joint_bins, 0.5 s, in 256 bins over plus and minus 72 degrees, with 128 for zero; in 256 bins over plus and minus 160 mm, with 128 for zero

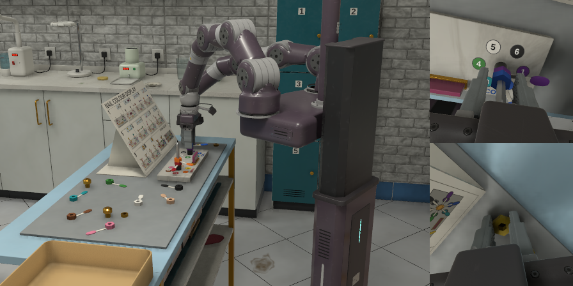R joints -10 86 6 34 -5 43 20, 649 -102 25, 18 -3 -98, -12 -99 0, 23. L joints -20 47 38 58 -1 36 51, 502 31 75, 1 1 -100, 50 -86 0, 36. Torso joints 829. Base. Camera -841 1406 698, 63 -71 -31, -75 -66 -1

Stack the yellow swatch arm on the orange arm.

128 128 128 128 128 128 128 47 128 120 128 133 128 132 128 99 128 128 128 128
